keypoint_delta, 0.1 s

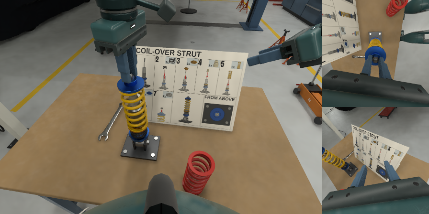R 248 191 369, -49 63 60, 77 0 64, 50. L -73 203 312, 0 100 0, -38 0 -92, 19. Base. Head 0 45. Camera 522, 0 71 71, 100 0 0

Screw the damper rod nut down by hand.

R500500500 L500500499489501513511501487 B500500500
